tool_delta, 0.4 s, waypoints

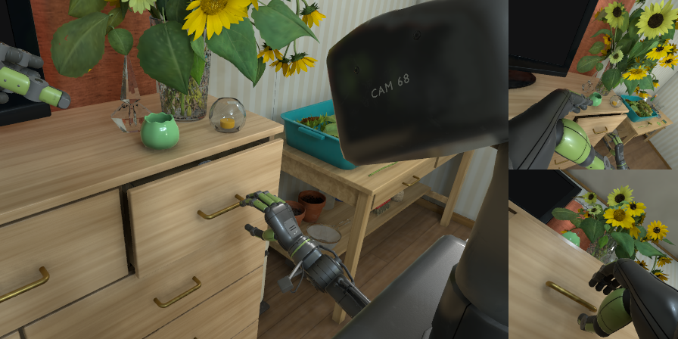R 17 531 777, -72 27 64, -18 -96 20, 47, tips 15 15 124, 21 77 125, 4 77 125, -12 78 122, -27 82 110. L -208 118 393, 72 42 55, 60 3 -80, 96, tips 15 12 123, 21 -106 124, 4 -106 125, -13 -107 122, -28 -104 102. Camera 1494, 3 46 89, 100 -6 0

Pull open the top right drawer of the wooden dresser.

R524504544500500500487t500506500i500492500m500492500r500492500l500496500 L499500499
